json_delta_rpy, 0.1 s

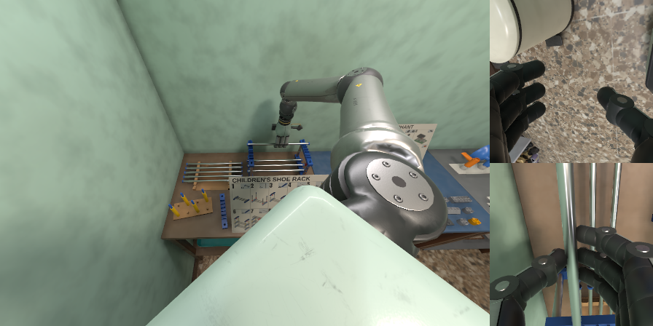R 473 -628 964, 1 1 -100, -77 64 0, 5, tips 0 -12 144, 23 12 146, 0 11 146, -23 11 146. L -193 315 524, -32 25 -91, 50 -77 -39, 50, tips 0 34 145, 23 -33 147, 0 -33 147, -23 -33 147. Base. Head -41 52. Camera 109 -52 1615, 47 -41 -78, -66 -75 0

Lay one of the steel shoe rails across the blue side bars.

{"right": {"position": {"x": -0.2, "y": 0.0, "z": -2.9}, "grip": 0.00}}
